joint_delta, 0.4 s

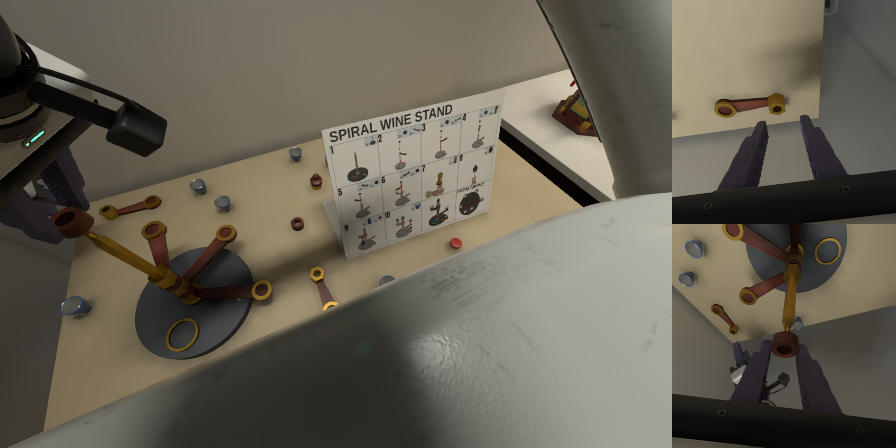R joints 119 0 -93 96 97 -58 40, 393 198 323, 27 47 -84, -87 50 0, 32. L joints 93 54 -109 75 82 -46 27, 662 404 118, 52 0 -85, -1 100 0, 43. Torso joints 387. Base. Head -23 57. Camera 134 -27 542, 50 -21 -84, -39 -92 0

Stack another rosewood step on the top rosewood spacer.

R500500500501500501501468 L411372534297541557429500 B500500500
